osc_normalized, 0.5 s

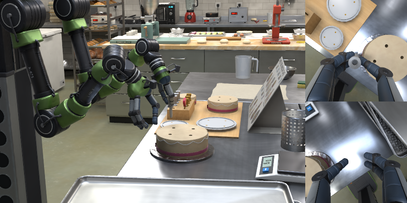R 520 -271 202, 30 -17 -94, -50 -87 0, 37, tips 0 -27 145, 12 27 146, -12 27 146. L 523 110 173, 25 21 -95, 52 -85 -5, 8, tips 0 13 145, 12 -12 146, -12 -13 146. Base. Camera 849 -1681 656, -21 94 -26, 98 21 -2

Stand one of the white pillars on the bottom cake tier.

[0.001, -0.002, -0.001, 0.000, 0.000, 0.000, 0.42, 0.000, 0.000, 0.000, 0.000, 0.000, 0.000, 0.000, 0.000, 0.000, 0.098, -0.720, 0.006, -0.005, 0.013, -0.103, 1.00, 0.000, 0.000, 0.000, 0.000, 0.000, 0.000, 0.000, 0.000, 0.000, 0.000, 0.000, 0.000]
